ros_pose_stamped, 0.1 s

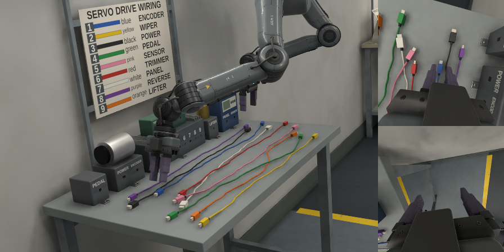R 221 -238 849, 9 -2 -100, -29 -96 -1, 94. L 338 694 872, 12 41 -90, 96 -29 0, 25. Base. Camera -197 2014 1411, 29 -92 -27, -96 -27 -11
right_pose: {position: {x: 0.2213, y: -0.2379, z: 0.8494}, orientation: {x: 0.988, y: -0.149, z: 0.048, w: 0.002}}
right_gripper: {position: 0.0940}
left_pose: {position: {x: 0.3380, y: 0.6944, z: 0.8722}, orientation: {x: -0.783, y: -0.582, z: -0.175, w: 0.130}}
left_gripper: {position: 0.0252}
base: {forward: 0.0000, left: 0.0000, turn_left: 0.000}

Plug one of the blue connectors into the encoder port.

right_pose: {position: {x: 0.2213, y: -0.2377, z: 0.8475}, orientation: {x: 0.988, y: -0.149, z: 0.047, w: 0.002}}
left_pose: {position: {x: 0.3380, y: 0.6944, z: 0.8700}, orientation: {x: -0.783, y: -0.583, z: -0.175, w: 0.130}}
base: {forward: 0.0000, left: -0.0001, turn_left: 0.000}
